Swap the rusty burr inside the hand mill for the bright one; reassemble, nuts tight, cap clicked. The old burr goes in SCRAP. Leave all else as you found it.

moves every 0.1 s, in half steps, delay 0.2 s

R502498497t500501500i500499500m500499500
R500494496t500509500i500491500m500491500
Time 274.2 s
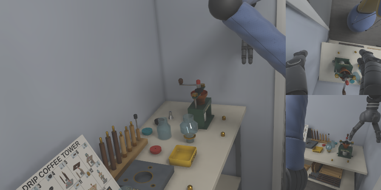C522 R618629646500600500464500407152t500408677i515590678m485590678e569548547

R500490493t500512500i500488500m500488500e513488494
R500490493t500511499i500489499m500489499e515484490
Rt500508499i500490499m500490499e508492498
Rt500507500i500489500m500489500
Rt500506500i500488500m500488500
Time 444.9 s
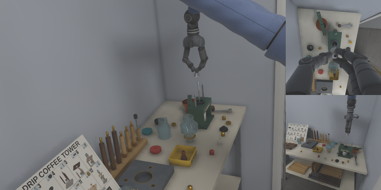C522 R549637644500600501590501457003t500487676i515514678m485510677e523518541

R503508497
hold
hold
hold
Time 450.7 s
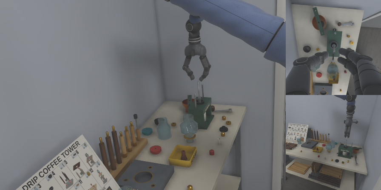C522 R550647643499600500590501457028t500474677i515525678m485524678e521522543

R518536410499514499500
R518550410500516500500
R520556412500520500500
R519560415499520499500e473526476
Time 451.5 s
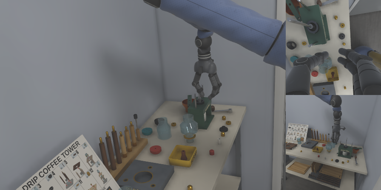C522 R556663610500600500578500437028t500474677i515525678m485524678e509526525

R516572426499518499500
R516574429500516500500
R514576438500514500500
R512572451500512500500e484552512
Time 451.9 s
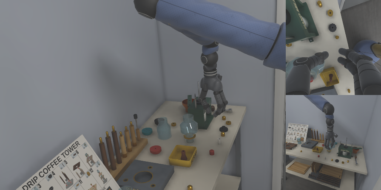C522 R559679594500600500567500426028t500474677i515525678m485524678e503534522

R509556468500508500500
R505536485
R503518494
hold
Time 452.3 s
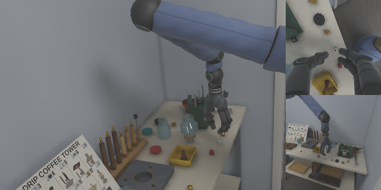C522 R561694583500600500560500420028t500474677i515525678m485524678e499544522

hold
hold
R503510497
R504524499
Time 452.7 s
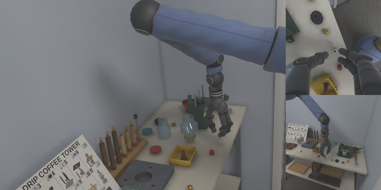C522 R561697583500600500560500420028t500474677i515525678m485524678e499546523

R504536499
R503538500
R501532499
R501520499
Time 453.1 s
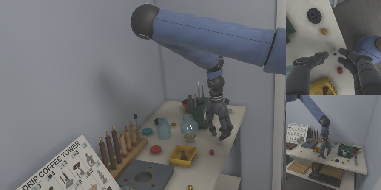C522 R562703583500600500560500420028t500474677i515525678m485524678e498551525

R503508497
hold
hold
Rt500505500i500496500m500496500
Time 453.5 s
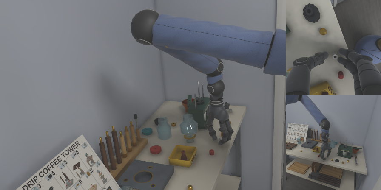C522 R562708583500600500560500420028t500474677i515525678m485524678e497556527

Ri500495500
Rt500506500m500496500
Rt500506500i500495500m500495500
Rt500505500i500495500
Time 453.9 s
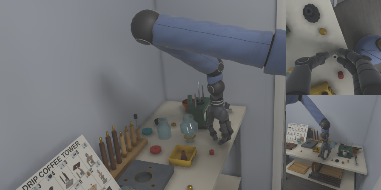C522 R562708583500600500560500420021t500478677i515521678m485521678e497556527

Rt500505500i500495500m500495500
Rt500505500i500495500m500495500
Rt500505500i500495500m500495500
Rt500503500i500495500m500499500
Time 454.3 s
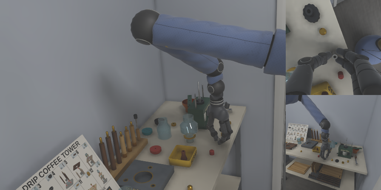C522 R562708583500600500560500420009t500484677i515516678m485516678e497556527

Rt500500499i500495500
Ri500495500m500501500
Rt500504498i500499499m500497499
Rt500506499i500499499
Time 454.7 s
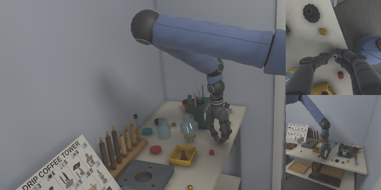C522 R562708583500600500560500420005t500486677i515511678m485515678e497556527

hold
Rt500504499i500498499m500497499
Rt500503499
hold
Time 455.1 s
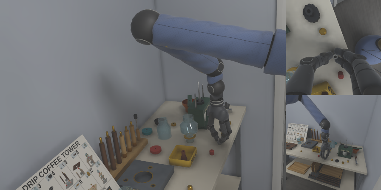C522 R562708583500600500560500420002t500488677i515511678m485515678e497556527

R500494497
R500480497
R501460499
R501440499e509454489
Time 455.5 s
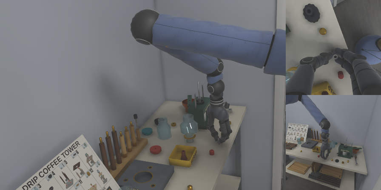C522 R562707583500600500560500420002t500488677i515511678m485515678e497555527

R501426501
R498418515500496500500
R494416532500492500500
R489414550500488500500
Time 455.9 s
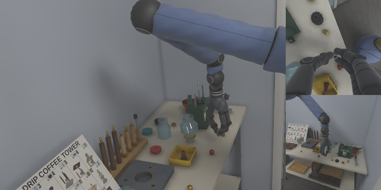C522 R562694583500600500561500420002t500488677i515511678m485515678e499546523

R489414562500484500500
R488418570500482500500e529456517
R487420572499480501500
R488422573500480500500
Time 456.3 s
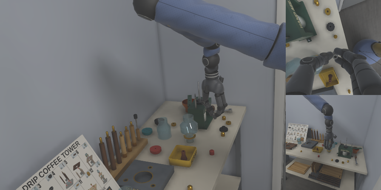C522 R559676595500600500568500427002t500488677i515511678m485515678e503534521

R488424576500480500500
R485426576500480500500
R486428580500478500500
R485432581500480500500e536478543
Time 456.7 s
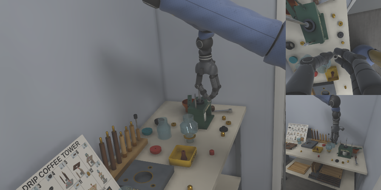C522 R556660612500600500578500438002t500488677i515511678m485515678e509526525

R486434583501482501500
R485438581501482501500
R486448580501484501500
R487468569501490501500
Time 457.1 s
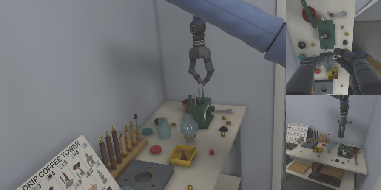C522 R553646630500600500587500450002t500488677i515511678m485515678e516520532

R491490552501494501500
R496510528
R500520508
R501518499
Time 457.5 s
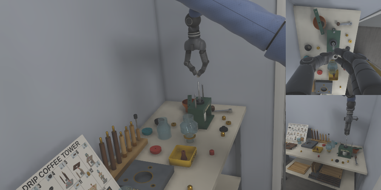C522 R550641644500600499590500457002t500488677i515511678m485515678e522519541

R503512497
R503506497
hold
hold
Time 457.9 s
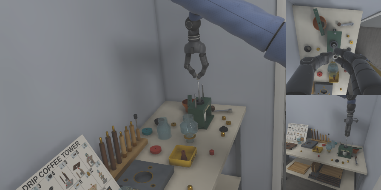C522 R550645644500600500590500457002t500488677i515511678m485515678e522522543

R503496497500498500500
hold
hold
hold
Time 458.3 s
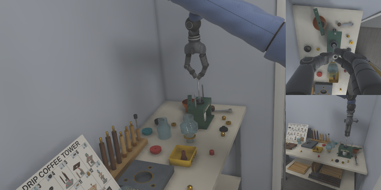C522 R550645644500600500590500457002t500488677i515511678m485515678e522522543

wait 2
R503502497
R501506499
R501512499
R501512499
R503512497
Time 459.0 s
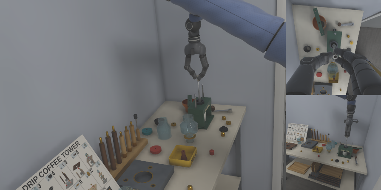C522 R550647644500600500590500457002t500488677i515511678m485515678e522523544

R502510496
R502506496
hold
R503498497
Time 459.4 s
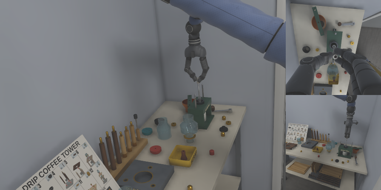C522 R550650644500600500590500457002t500488677i515511678m485515678e521525545

hold
hold
R503510497
R503526497
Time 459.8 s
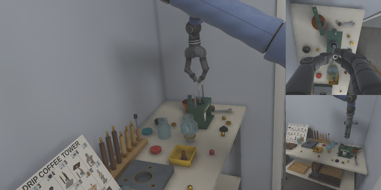C522 R550650644500600500590500457002t500488677i515511678m485515678e521525545

R503538497e498528521
R503544497e498530521
R503548497e498532521
R504548496e496538522
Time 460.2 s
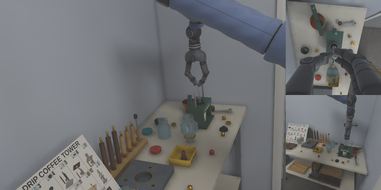C522 R550657644500600500590500457002t500488677i515510678m485514678e520528546

R504542496
R503538497t500504498i500501500
R503528497
R503518497t500503498i500500501
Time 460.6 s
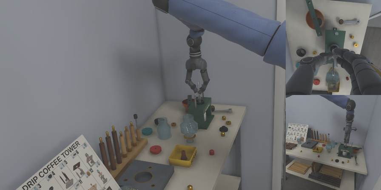C522 R550667644500600500590500457002t500487677i515510678m485514678e519534549

R503508497t500501500i500499500m500499500
Rt500499500i500500499m500501500
Rt500498500i500502499m500503500
Rt500497500i500504500m500504500
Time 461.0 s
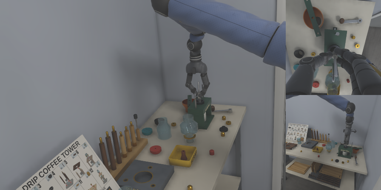C522 R550671644500600500590500457003t500487677i515511678m485514678e518537550

Rt500496500i500505500m500505500
Rt500487500i500512501m500512500
Rt500488500i500513501m500510500
Rm500506500
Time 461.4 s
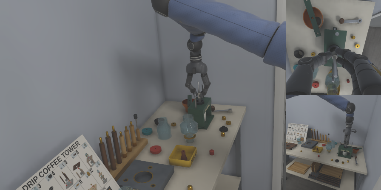C522 R550672644500600500590500457011t500483677i515515677m485519678e518537550

Ri500505500
hold
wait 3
R503478497
R503456497
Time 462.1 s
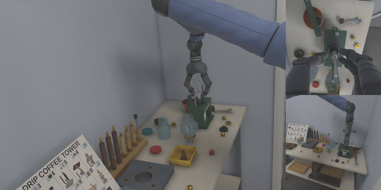C522 R550672644500600500590500457032t500472677i515526678m485526678e518537550

R500436497
R500426497t500496500i500504500m500504500
R502424496t500488500i500512500m500512500
R501430499t500480500i500520500m500520500e517464495
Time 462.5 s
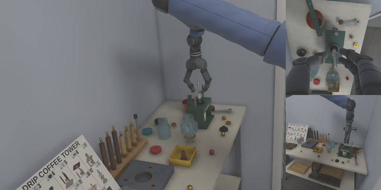C522 R550664644500600500590500457032t500472677i515526678m485526678e519533548

R500434503t500475500i500525500m500525500e521466500
R498436513500498500500t500476500i500525500m500525500
R494452529500496500500
R491472549500494500500
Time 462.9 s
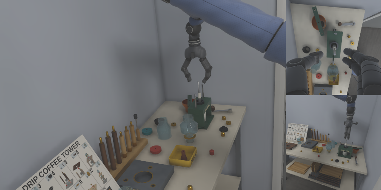C522 R550649645500600500590500457068t500453677i515544678m485544678e521524545

R487494560500492500500
R487510560500492500500
R489520556500492500500
R491526552501490501500
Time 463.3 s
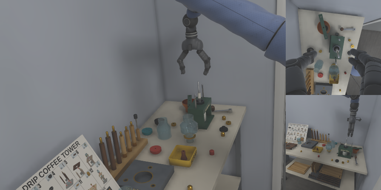C522 R547643654500600500592500461101t500438677i515561678m485561678e527523550

R491534549501490501500
R491538546501490501500
R491544541501490501500
R494546538501490501500
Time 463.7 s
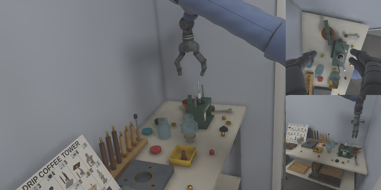C522 R544649666501600499595499468101t500438677i515561678m485561678e532530561

R494550532501490501500
R494552529503490503500
R496556525501490501500
R498558521503492500500
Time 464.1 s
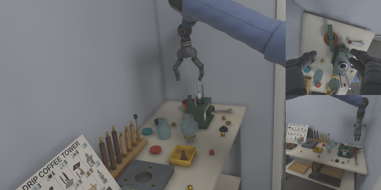C522 R542660675500600499597499475101t500438677i515561678m485561678e535540569

R498560515503492500500e515554535
R499558511501492501500
R501558507501492501500
R501558504501494501500
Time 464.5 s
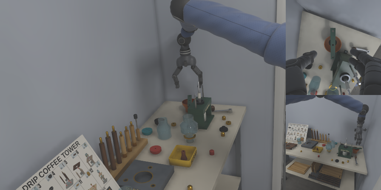C522 R541673680501600500598499482101t500438677i515561678m485561678e537550575

R501550501501496501500
R503538497
R503518497
R502504496
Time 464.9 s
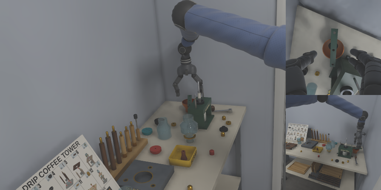C522 R541686682500600499599500486101t500438677i515561678m485561678e537558578

hold
R500496497500498500500
hold
hold
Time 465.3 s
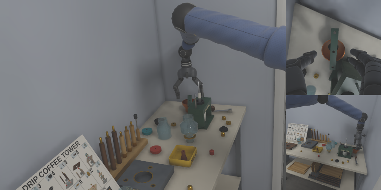C522 R541689682500600500599500486101t500438677i515561678m485561678e537560579

R503510497
R503526497
R503538497
R504540499
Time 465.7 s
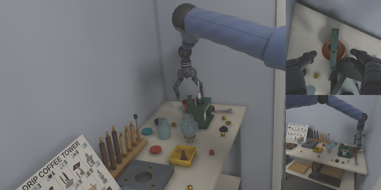C522 R540690682500600500599500487101t500438677i515561678m485561678e537561579

R503532497
R503522497
R502508496
hold
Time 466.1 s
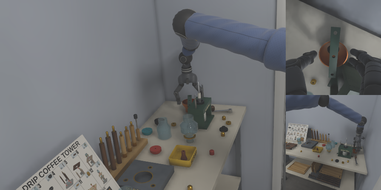C522 R541699682500600500599500487101t500438677i515561678m485561678e537567580

hold
Rt500506500i500496500m500496500
Ri500495500m500495500
hold
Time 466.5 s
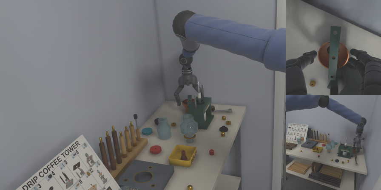C522 R541701682500600500599500487101t500438677i515561678m485561678e537568580

Ri500495500m500495500
Ri500495500m500495500
Ri500495500m500495500
Rt500502500i500495500m500495500
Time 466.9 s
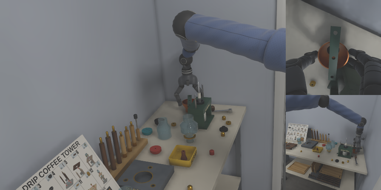C522 R541701682500600500599500487090t500443677i515555678m485555678e537568580

Rt500503500i500495500m500495500
Ri500495500m500495500
Rt500500499i500499500m500499500
Rt500504500i500497500m500497500
Rt500507499i500495499m500495499
Rt500509500
Rt500509499i500493499m500493499
Rm500493500
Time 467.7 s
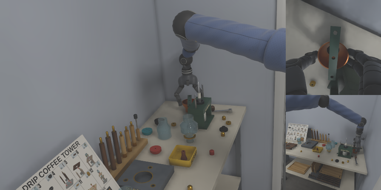C522 R541701682500600500599500487083t500445677i515550678m485550678e537568580

Ri500493500
hold
R501492499
R501478499
R502462496
R502448496
R502440496
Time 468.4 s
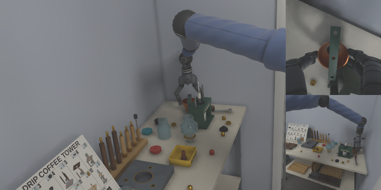C522 R541699682500600500599500487082t500445676i515550678m485550678e537567580

R502432496
R502426493500502500500
R503418486500506500500e510452493
R505410479500510500500
